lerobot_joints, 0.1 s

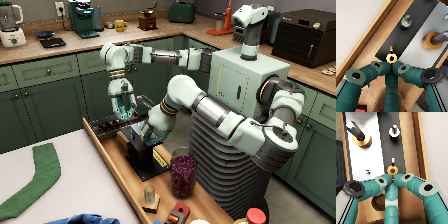R joints 95 37 -76 91 -103 99 -117, 543 -100 192, 6 46 -88, 81 -54 -23, 0, tips 0 -7 147, 7 5 147, -5 2 145. L joints 96 33 -75 105 -118 95 -70, 531 55 194, 27 -38 -89, -45 -86 23, 0, tips 0 9 146, 6 -4 147, -5 -3 145. Torso joints 280. Base. Camera 841 647 725, -46 -71 -54, -84 54 1
{"right_j1.pos": 95.0, "right_j2.pos": 36.6, "right_j3.pos": -75.7, "right_j4.pos": 91.0, "right_j5.pos": -103.5, "right_j6.pos": 98.7, "right_j7.pos": -116.7, "right_grip.pos": 0, "right_thumb_x.pos": 0.0, "right_thumb_y.pos": -7.0, "right_thumb_z.pos": 146.8, "right_index_x.pos": 7.0, "right_index_y.pos": 5.4, "right_index_z.pos": 147.0, "right_middle_x.pos": -4.8, "right_middle_y.pos": 2.4, "right_middle_z.pos": 144.9, "left_j1.pos": 95.8, "left_j2.pos": 33.1, "left_j3.pos": -75.4, "left_j4.pos": 105.0, "left_j5.pos": -118.2, "left_j6.pos": 95.1, "left_j7.pos": -70.0, "left_grip.pos": 0, "left_thumb_x.pos": 0.0, "left_thumb_y.pos": 8.6, "left_thumb_z.pos": 146.4, "left_index_x.pos": 6.5, "left_index_y.pos": -4.5, "left_index_z.pos": 147.0, "left_middle_x.pos": -4.6, "left_middle_y.pos": -2.9, "left_middle_z.pos": 145.3, "t1.pos": 280.4, "forward.pos": 0.0, "left.pos": 0.0, "turn_left.pos": 0.0}

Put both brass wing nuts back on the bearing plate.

{"right_j1.pos": 95.1, "right_j2.pos": 38.6, "right_j3.pos": -74.5, "right_j4.pos": 99.9, "right_j5.pos": -107.4, "right_j6.pos": 97.4, "right_j7.pos": -99.8, "right_grip.pos": 0, "right_thumb_x.pos": 0.0, "right_thumb_y.pos": 0.2, "right_thumb_z.pos": 142.6, "right_index_x.pos": -2.0, "right_index_y.pos": -2.5, "right_index_z.pos": 140.9, "right_middle_x.pos": -0.2, "right_middle_y.pos": -0.5, "right_middle_z.pos": 141.8, "left_j1.pos": 97.1, "left_j2.pos": 33.0, "left_j3.pos": -75.6, "left_j4.pos": 110.7, "left_j5.pos": -120.5, "left_j6.pos": 97.7, "left_j7.pos": -61.3, "left_grip.pos": 0, "left_thumb_x.pos": 0.0, "left_thumb_y.pos": 2.3, "left_thumb_z.pos": 142.9, "left_index_x.pos": -1.6, "left_index_y.pos": 3.5, "left_index_z.pos": 140.9, "left_middle_x.pos": -0.1, "left_middle_y.pos": -0.5, "left_middle_z.pos": 142.9, "t1.pos": 280.4, "forward.pos": 0.1, "left.pos": 0.1, "turn_left.pos": 0.0}
